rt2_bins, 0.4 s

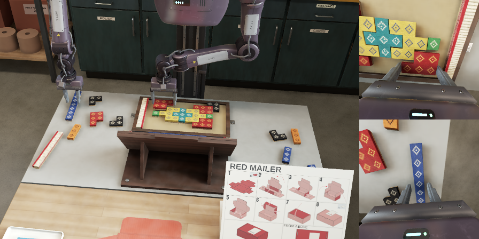R 132 -529 29, 0 0 -100, 5 -100 0, 42. L 108 -108 33, 0 0 -100, 0 -100 0, 89. Base. Camera 1594 49 1204, -76 -4 -65, -8 100 2

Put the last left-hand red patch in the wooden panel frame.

0 128 128 115 128 128 128 159 128 128 118 128 128 128 60 128 128 128
